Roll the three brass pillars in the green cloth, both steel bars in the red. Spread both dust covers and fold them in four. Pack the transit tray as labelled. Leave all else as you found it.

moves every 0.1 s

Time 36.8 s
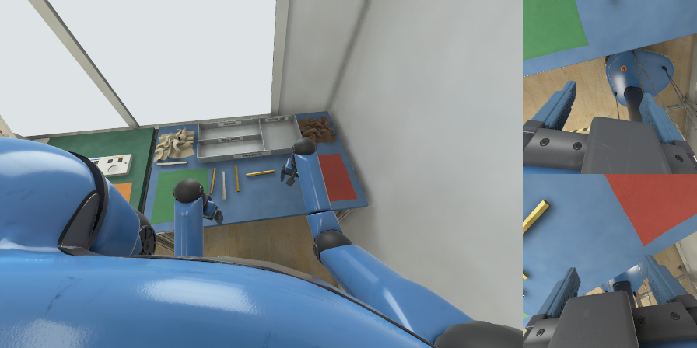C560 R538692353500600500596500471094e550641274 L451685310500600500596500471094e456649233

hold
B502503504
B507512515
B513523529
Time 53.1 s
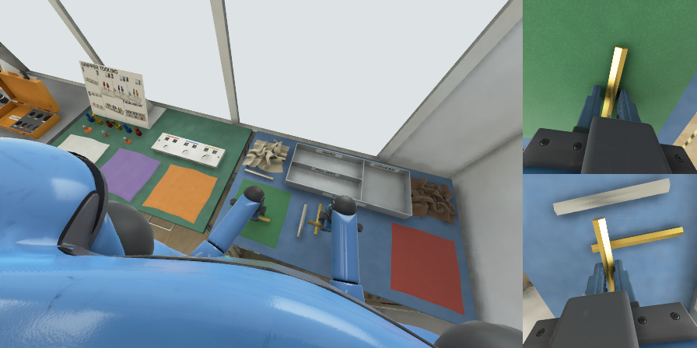C560 R569711309500600500531500595015e557653229 L495723324500600500468500405026e453653258

L500494500
R499499500 L498489499
R496499501 L496485499
R489499502 L490483498
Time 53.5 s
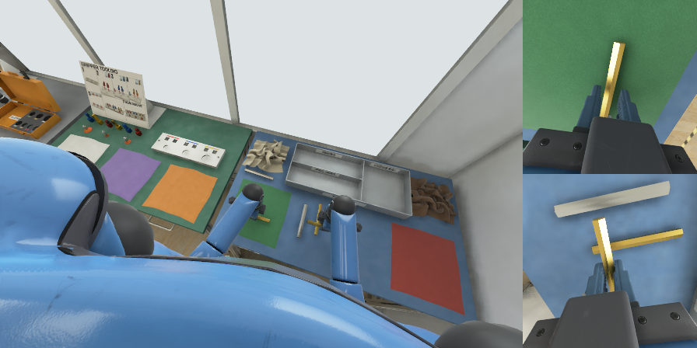C560 R567711309500600500531500595015e557653230 L494718324500600500468500405026e452653257

R482499503 L481484497
R473499506 L470488495
R465499508 L462491493500500500506
R460500509 L456494492
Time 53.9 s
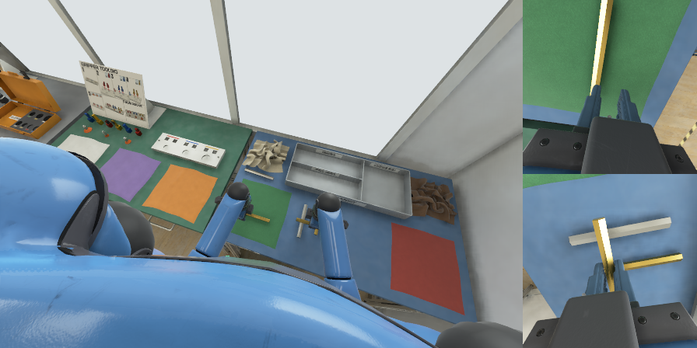C560 R554711312500600500531500595015e557653231 L480713322500600500468500405026e449653249

R458500509 L455495493
R457499509 L457496493
R457499510 L462496493
R457500511 L471497495
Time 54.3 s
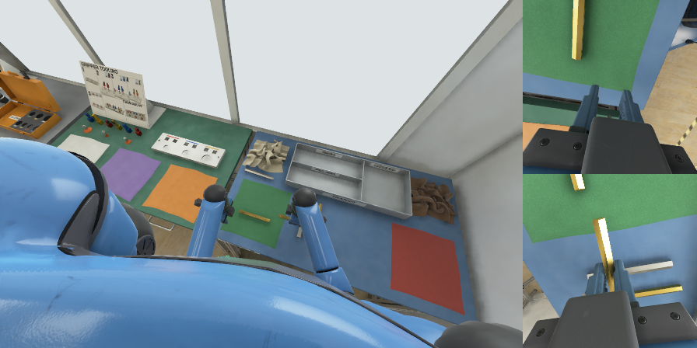C559 R535711316500600500531500595015e555653238 L463711319501600500468500405032e451651240

R456500513 L479498497
R456500514 L489499499
R455499514 L496499500
R455499515 L499500500
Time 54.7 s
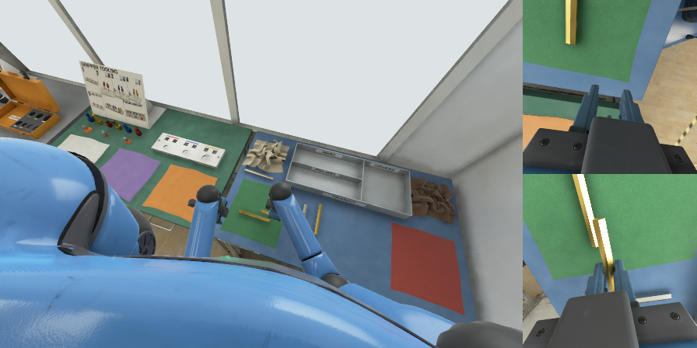C560 R516712322500600500531500595015e549651248 L458711318500600500468500405032e453651238

R456500515
R461502512
R467504510
R476506508
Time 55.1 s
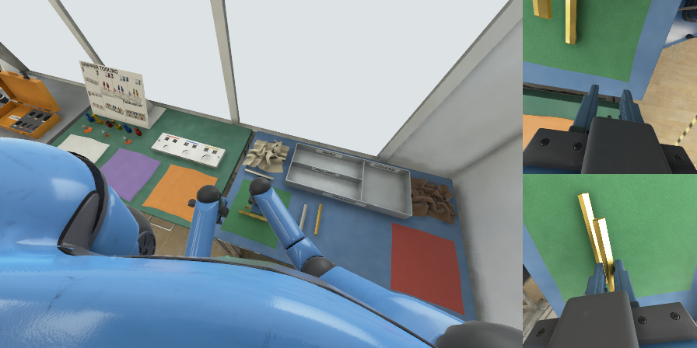C560 R500714327500600500531500595015e541647258 L458711318500600500468500405032e453651238

R485507505
R494506502
R499504500
R500502500
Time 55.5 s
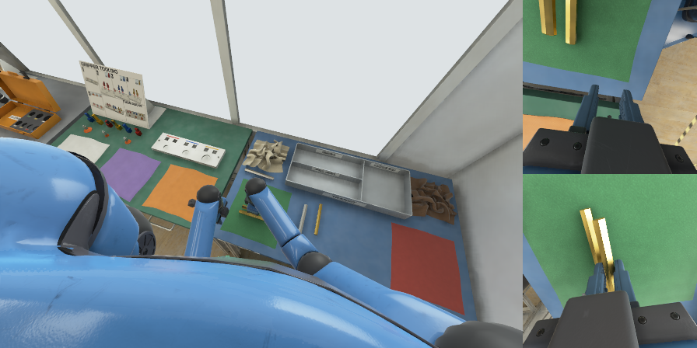C560 R497716328500600500531500595015e538646261 L458711318500600500468500405032e453651238

hold
hold
R500501500
R499503500
R499505501
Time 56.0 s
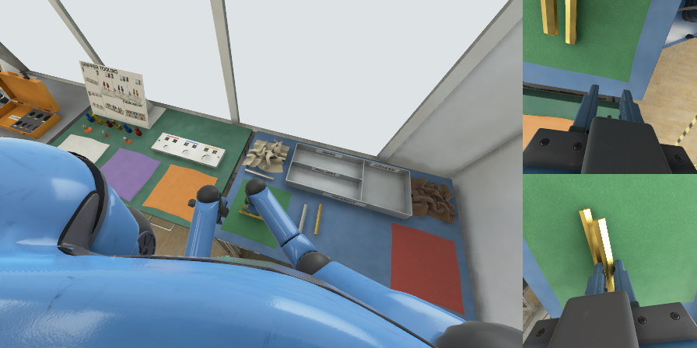C560 R497718328500600500531500595015e538645261 L458711318500600500468500405032e453651238

R499506501
R499504500
R499501500500500500510
R499500500500500500507
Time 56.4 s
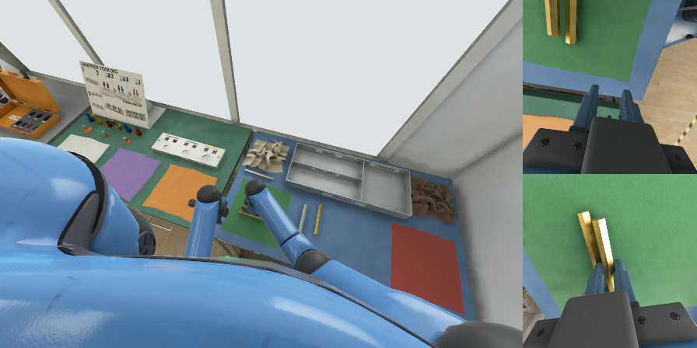C560 R496720329500600500531500595015e537645262 L458711318500600500468500405032e453651238

hold
hold
hold
hold
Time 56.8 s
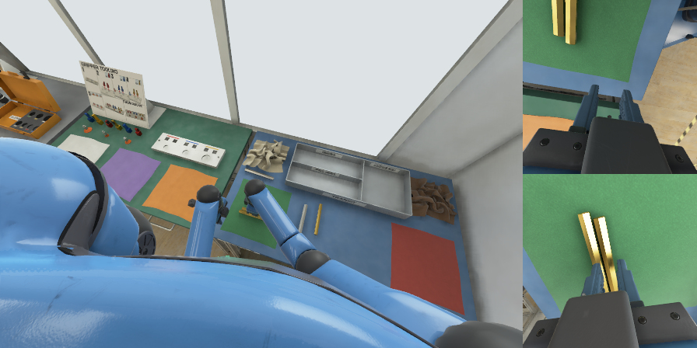C560 R496720329500600500531500595022e537645262 L458711318500600500468500405032e453651238

hold
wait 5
R500497500
R501494500
R503490500500502500500
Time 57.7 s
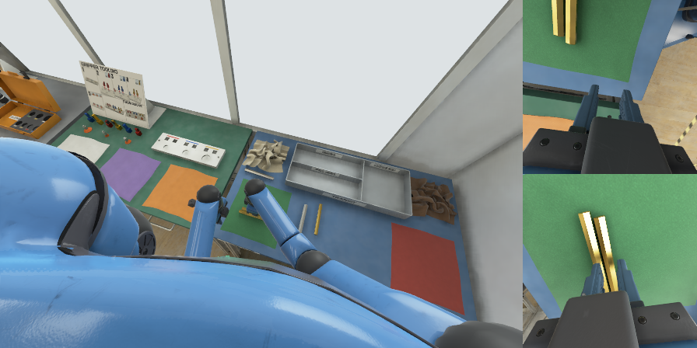C560 R496718329500600500531500595022e537645261 L458711318500600500468500405032e453651238

R506488499500504500500
R511489499500507500500
R517491498500510500500
R523495498500514500500
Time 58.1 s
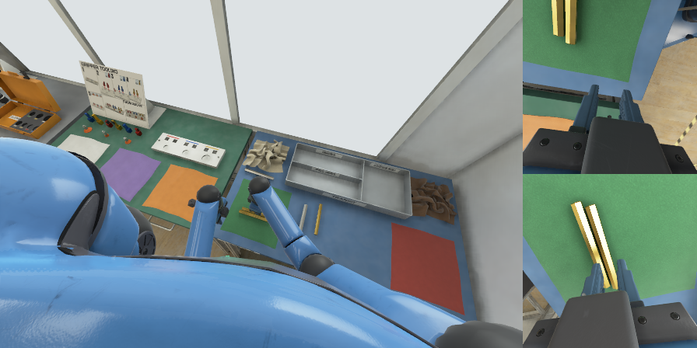C560 R501714328500600500541500591022e541647259 L458711318500600500468500405032e453651238

R526498498500516500500
R528499498500517500500
R528499498500517499500
R527500498500517499500
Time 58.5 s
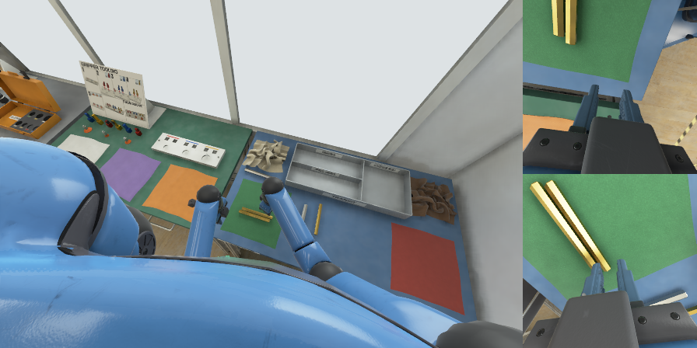C560 R513713327500600501563500578022e546649254 L458711318500600500468500405032e453651238

R527500497500517500504
R528499497500517500500
R528500497500517500500
R528500498500517500500
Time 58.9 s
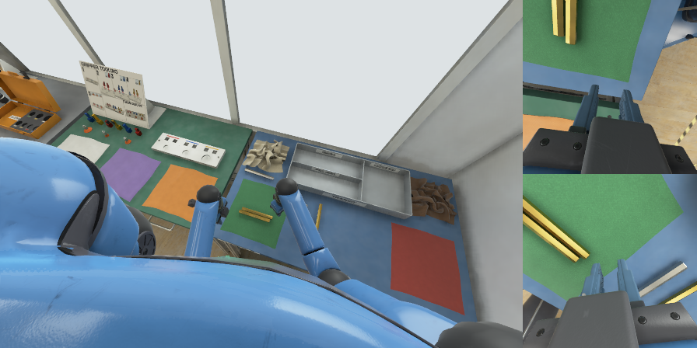C560 R525713326500600501581500559026e550651250 L458711318500600500468500405032e453651238

R528500498499517500500
R527499498500517500500
R527499498500517499506
R527499498500517499500
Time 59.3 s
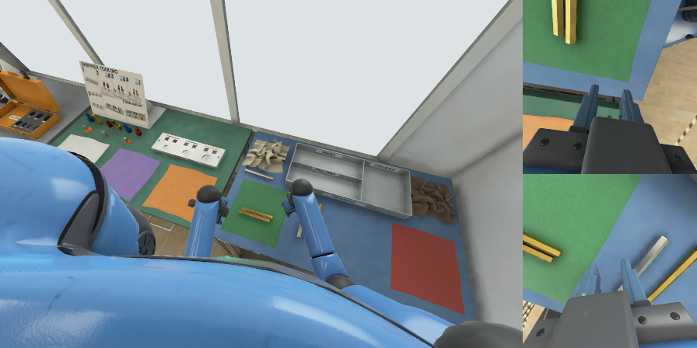C560 R537713325500600500594500535032e554652247 L458711318500600500468500405032e453651238

R528499498500517500500
R528500497500517500500
R527500497500517500500
R527499498500517499500
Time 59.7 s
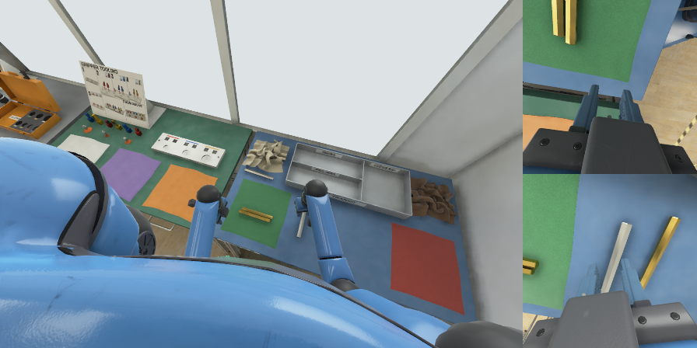C560 R550713324499600500600501510032e556652244 L458711318500600500468500405032e453651238

R528499498500517499500
R528500498500517500500
R527500498500516500500
R524502498500515500500
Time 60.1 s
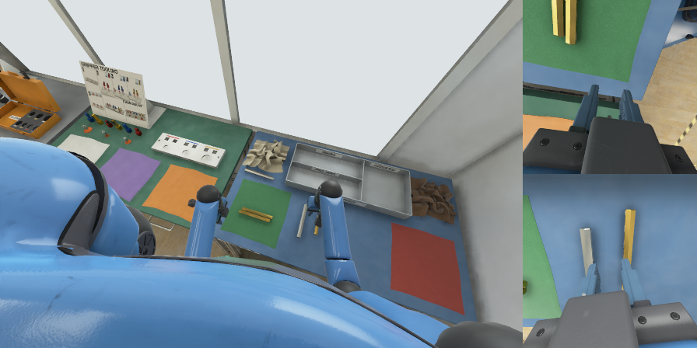C560 R562712324499600500599501484032e558652243 L458711318500600500468500405032e453651238

R520505498500512499500
R514508498500508499500
R508509499500505500500
R503508500500503500500
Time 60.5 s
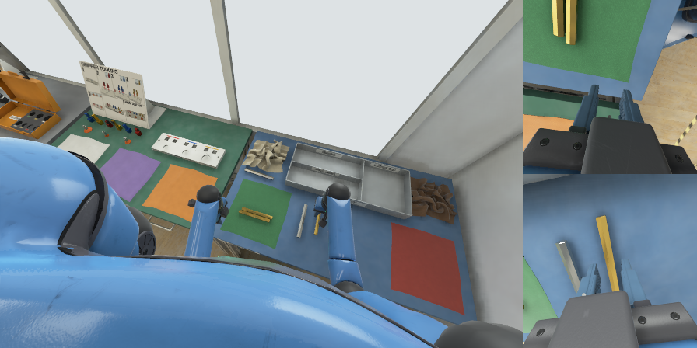C560 R568716323500600500596500470032e559652243 L458711318500600500468500405032e453651238

R501505500
R500503500
hold
hold
hold
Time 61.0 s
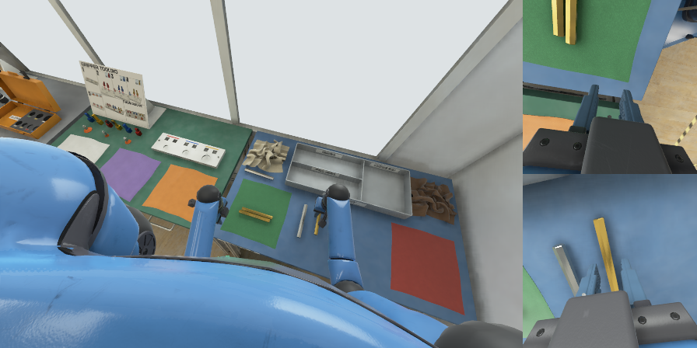C560 R569717323500600500595500469032e559652244 L458711318500600500468500405032e453651238

R500502500
R500505500
R500509500
R500511499
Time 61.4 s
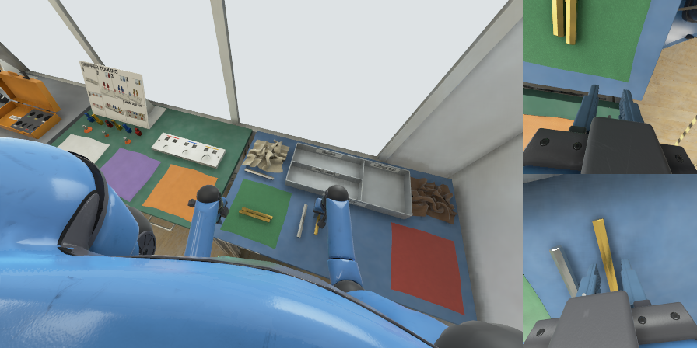C560 R569720323500600500595500469032e559652244 L458711318500600500468500405032e453651238

R499511500
R499510500500500500468
R500506500
R500502500
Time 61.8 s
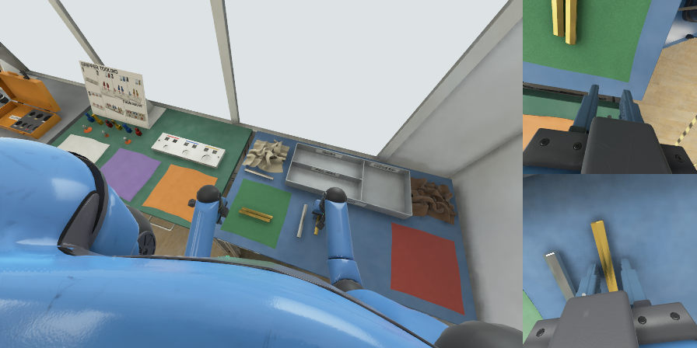C560 R568724323500600500595500469032e559652244 L458711318500600500468500405032e453651238

hold
R500500500
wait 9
R500501500
hold
hold
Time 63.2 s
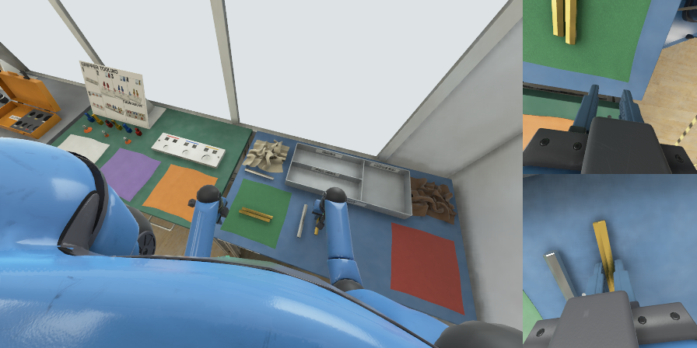C559 R569724323500600500595500469015e559652245 L458711318500600500468500405032e453651239

R500498500
R500494500
R500487500
R499483500500499500500
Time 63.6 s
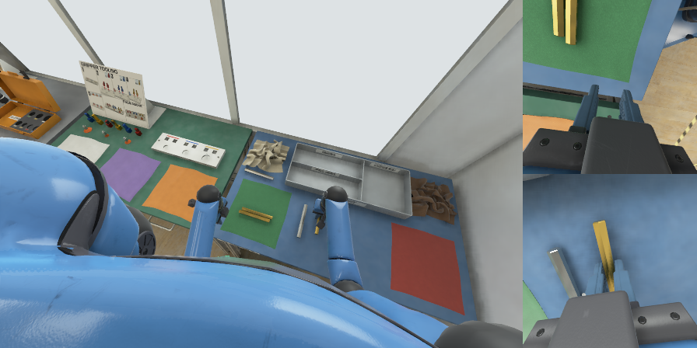C560 R568720323500600501595500470015e559652244 L458711318500600500468500405032e453651238

R495481500500496500500
R489483500500493500500
R482488501499490500500
R478493501499487500500
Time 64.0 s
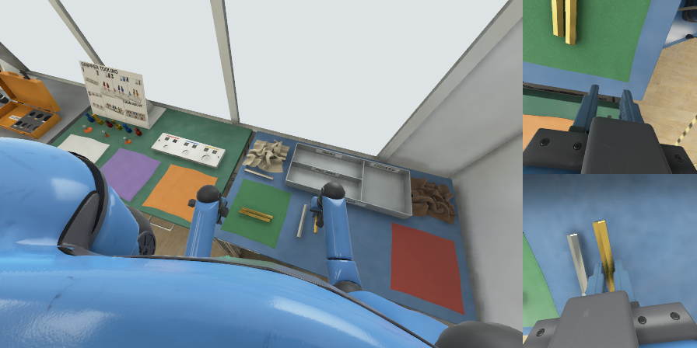C559 R563714323500600500598500482015e558652244 L458711318500600500468500405032e453651239

R474496502500484500500
R472497501500483500500
R472498501500483500500
R472498501500482501500
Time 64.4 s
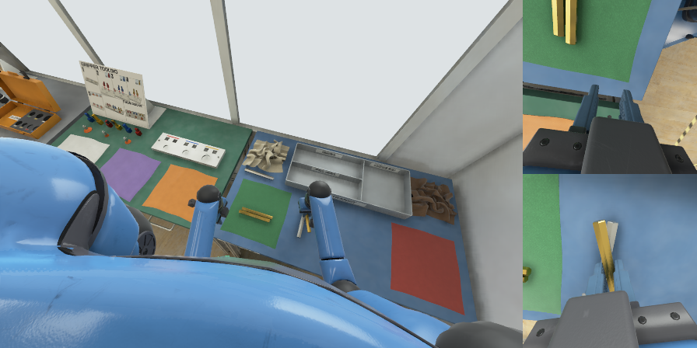C560 R550714324501600500600499508015e556652244 L458711318500600500468500405032e453651238

R472498501500482501500
R471498501500483500500
R471498502500483500500
R472498502500483501500
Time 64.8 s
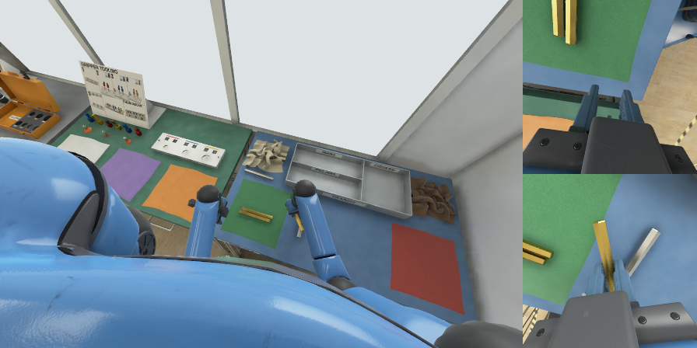C560 R538713325500600500594500534015e554652246 L458711318500600500468500405032e453651238

R472498501500483501500
R472498501500482500500
R472497501500482500500
R472497501500483500500
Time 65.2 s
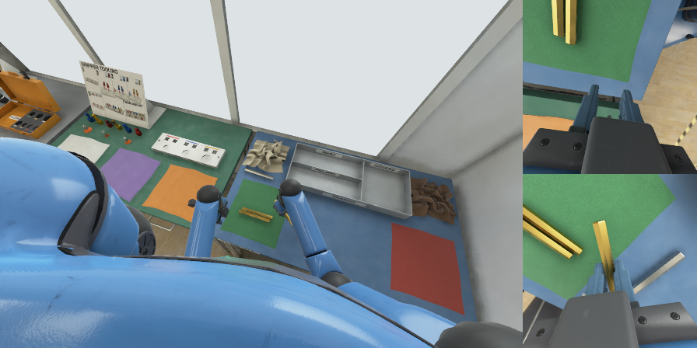C560 R525712325500600500581500558015e551651249 L458711318500600500468500405032e453651238

R472498501500483500500
R471498502500483500500
R471498501500483501500
R472498502500483501500
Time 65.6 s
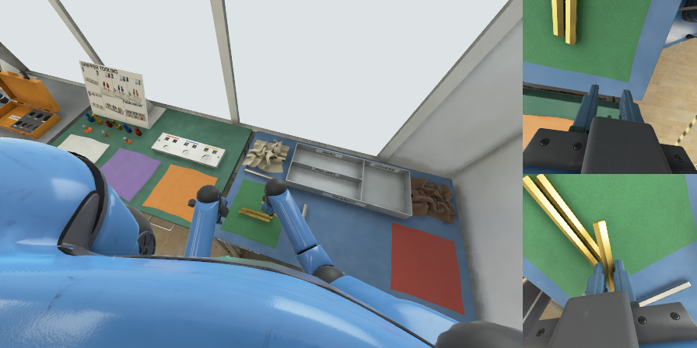C560 R513712326500600500563500577015e547650252 L458711318500600500468500405032e453651238

R472498501500483500500
R472498501500482500500
R474499501500483500500
R476501501500486500500
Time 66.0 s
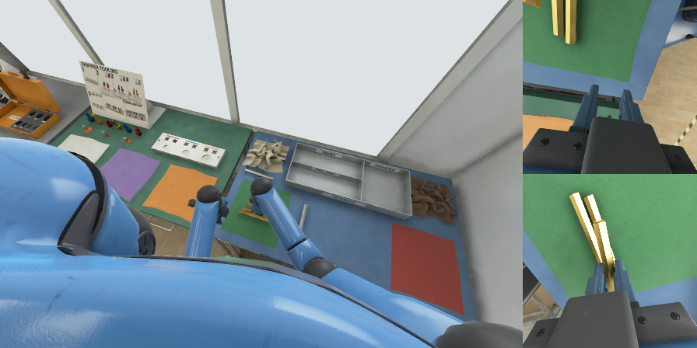C560 R501712326500600500541500591015e542648257 L458711318500600500468500405032e453651238

R482505501500489500500
R487509501500492501500
R493512500500496501500
R498512500
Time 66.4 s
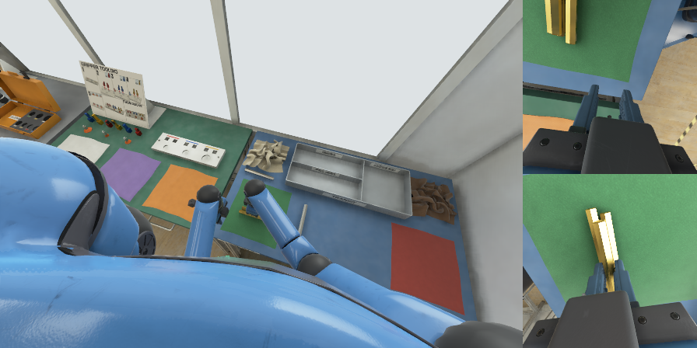C560 R496717326500600500532500595015e538646259 L458711318500600500468500405032e453651238

R500509500
R500506500
R500503500
R500501499
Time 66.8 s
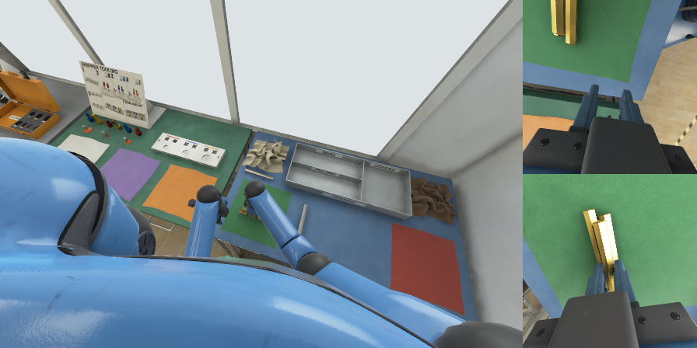C560 R496719327499600500532500595015e538646260 L458711318500600500468500405032e453651238

R501500499
hold
hold
R500499500
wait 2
R500500500
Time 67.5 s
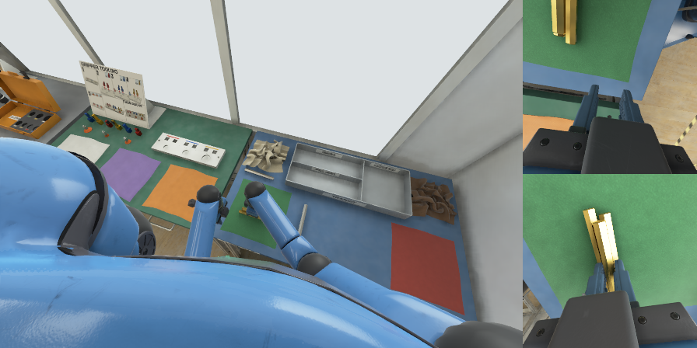C560 R496720326500600500532500595015e538646260 L458711318500600500468500405032e453651238

R500501500500499500515
hold
hold
hold
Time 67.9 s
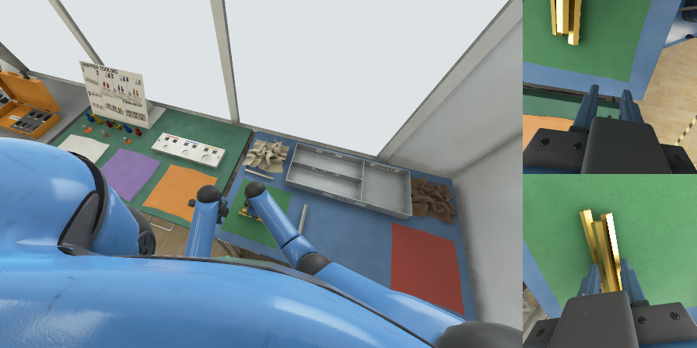C560 R496720327499600500531500595030e538646260 L458711318500600500468500405032e453651238

hold
hold
hold
hold
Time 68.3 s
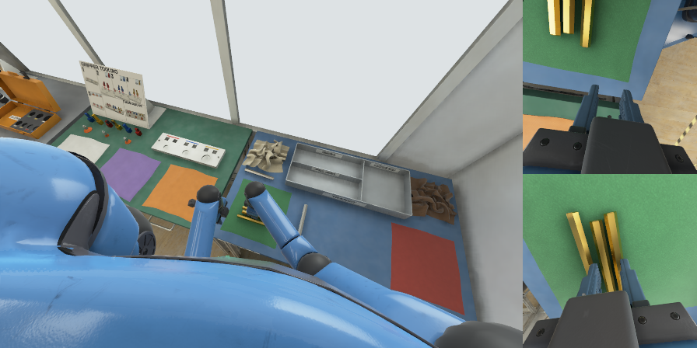C560 R496720327500600500531500595030e538646260 L458711318500600500468500405032e453651238

hold
hold
hold
hold
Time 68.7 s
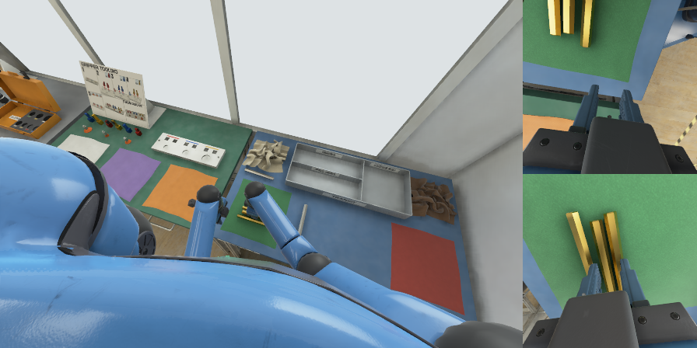C560 R496720327500600500531500595030e538646260 L458711318500600500468500405032e453651238

R500498500 L500499500500500500497
R500495499
R501491497 L501500499
R503490494 L502501498
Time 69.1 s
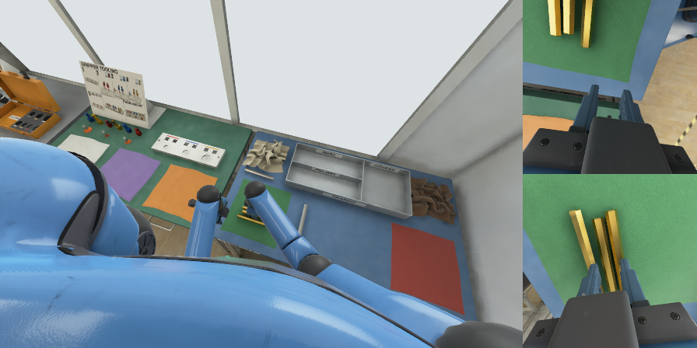C560 R496717326500600500531500595030e539646259 L459711318500600500468500405029e453651238

R506491488 L504502497
R509493481 L506503496
R512497475 L508504494
R515500471 L509504493
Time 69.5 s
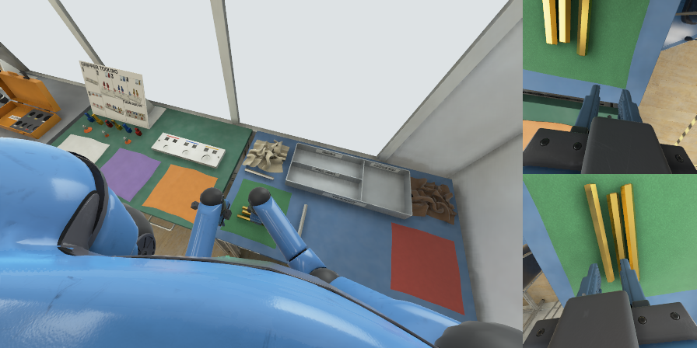C560 R501715317499600500531500595030e543650251 L461713316500600500468500405029e452650237

R516502469 L510505493
R515503469 L510505493
R514503470 L509506494
R513504473 L508507494
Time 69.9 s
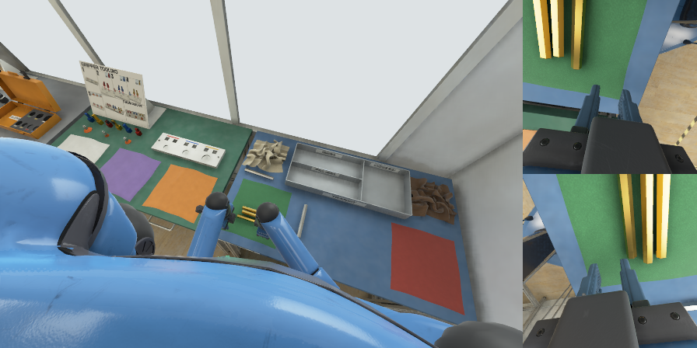C559 R507716303499600500531500595030e551653238 L466715313500600500468500405029e449650235

R511507479 L507509495
R508510484 L505511497
R504511491 L503512499
R501511497 L501511500
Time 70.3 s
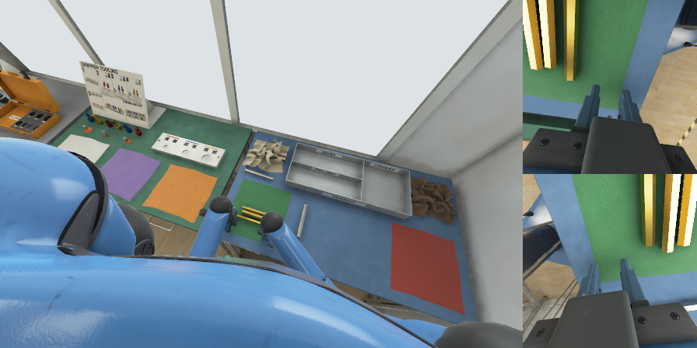C559 R510720298499600500531500595030e555653232 L467720312500600500468500405029e448650235

R500509499 L500508500
R500505500 L500505501
R500502500
hold
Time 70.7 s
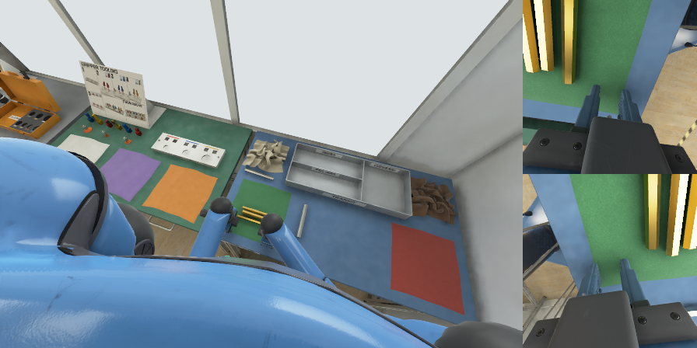C560 R510723297500600500531500595030e555653232 L468722312500600500468500405029e448650236

L500500499
hold
hold
hold
R500501500 L500501500
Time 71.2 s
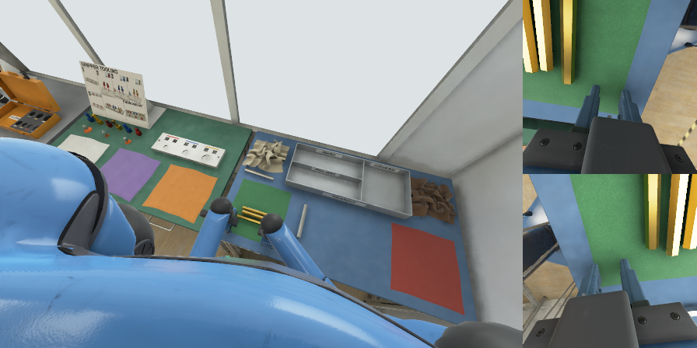C560 R510723298500600500531500595030e555653232 L468722312500600500468500405029e448650236

R500502500 L500503500
R500503500 L500503500
R499502501 L500503500
R499501501
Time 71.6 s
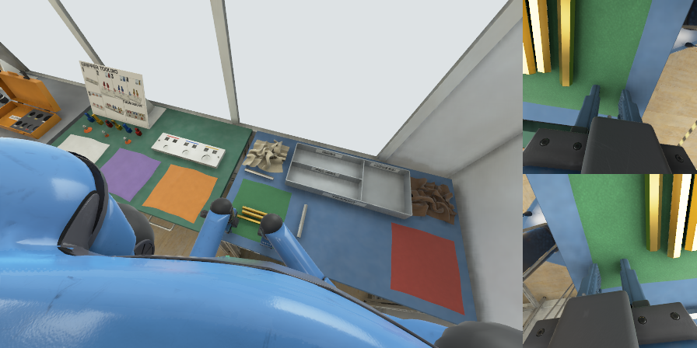C559 R510724298500600500531500595030e555653232 L467724312500600500468500405029e448650236

hold
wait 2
R500501499 L500501500
R500502499
R500503500 L500501500
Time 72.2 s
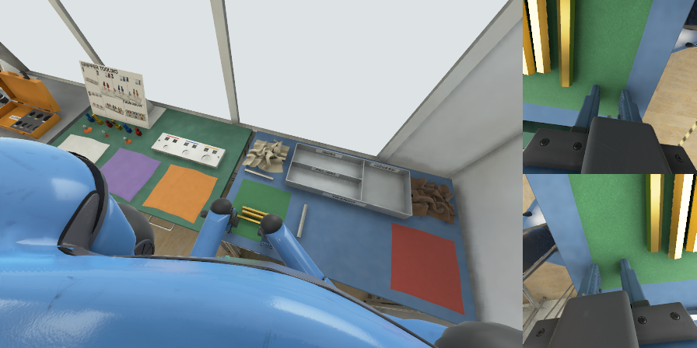C559 R510724298500600500531500595030e555653232 L467724312500600500468500405029e448650236

R500503500 L500502500
R500503500
hold
L500500500
R501502500 L500501500
hold
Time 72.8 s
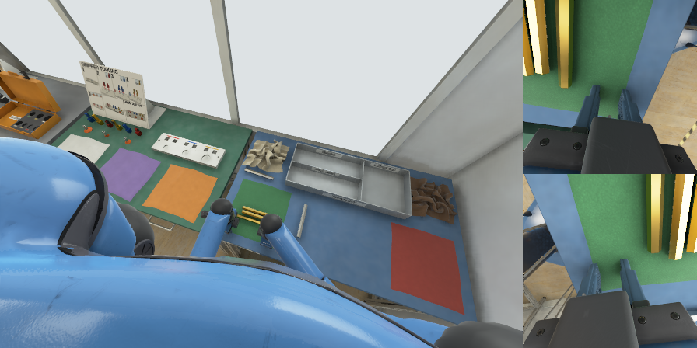C559 R510725298500600500531500595030e555653233 L467725312500600500468500405029e448650236

R500502500500500500496 L500501500500500500497
R501502501 L501502501
R501502502500500500492 L501502502500500500493
R501502502 L501501502
R501502503500500500490 L500501503500500500490
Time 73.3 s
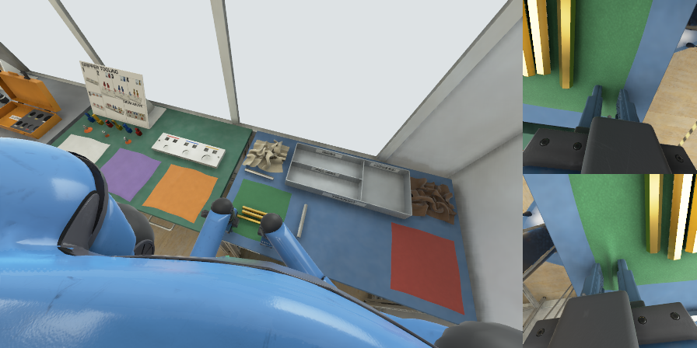C559 R510725299499600500531500595023e555653233 L468725313500600500468500405023e448650237

R501502503 L500502503
R501502502500500500495 L501502502500500500495
R501502502 L501501502
R501503502500501499496 L501502503500500500497
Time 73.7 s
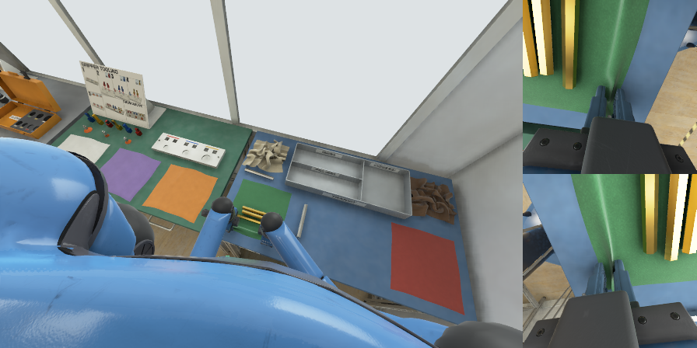C559 R510725299499600500531500595015e554653234 L468725313500600500468500405015e448650238

R502502503 L501502503
R502502502500500500497 L501502503500500500497
R501503502 L501501503
R501503502500500500497 L500502503500500500497
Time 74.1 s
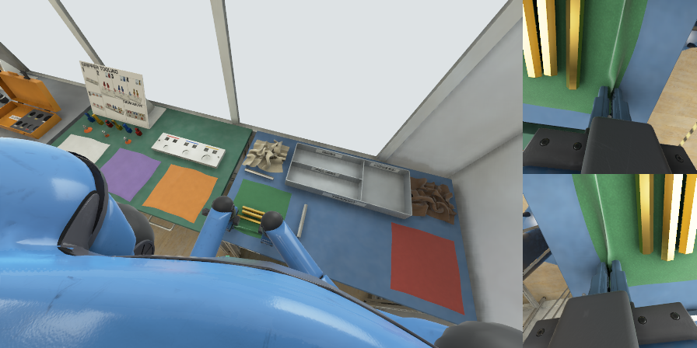C559 R511725300500600500532500595008e554653234 L468725314500600500468500405008e449651239

R502503502 L500502503
R502502501 L500502502
R501503501
hold
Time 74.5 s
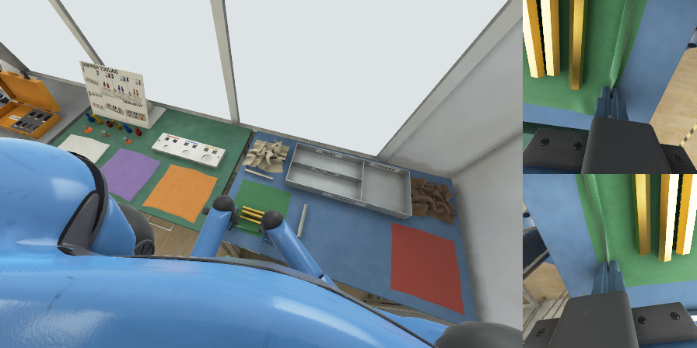C559 R511725301500600500532500595002e554653235 L469725315500600500468500405002e449651240

hold
hold
R501502500
L500503501
R501503500
L500502500
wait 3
L500503500
hold
hold
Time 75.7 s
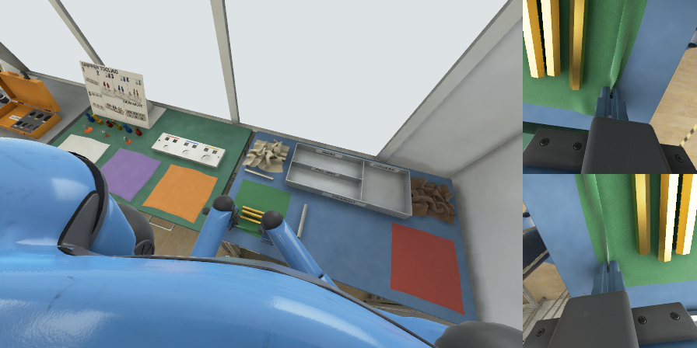C559 R511725301500600500532500595002e554653235 L469725315500600500468500405002e449651240

L500502500
R501502500
hold
R501503500 L500503500
hold
L500502500
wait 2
